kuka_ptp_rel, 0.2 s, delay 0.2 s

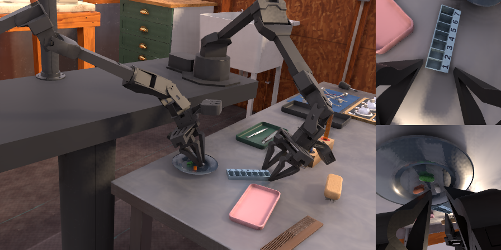R joints 69 64 52 -30 43 58, 354 115 20, 46 27 -84, -50 87 0, 22. L joints 19 56 69 30 69 55, 496 222 13, -31 -39 -86, -78 63 0, 53. Camera 930 -584 489, -62 68 -38, 71 70 9

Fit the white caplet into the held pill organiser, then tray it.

R: PTP_REL {A1 0.02, A2 0.04, A3 -0.05, A4 -0.11, A5 -0.02, A6 0.08}
R: GRIP(2.0)
L: PTP_REL {A1 0.00, A2 0.07, A3 -0.11, A4 -0.01, A5 0.08, A6 0.00}
L: GRIP(29.8)
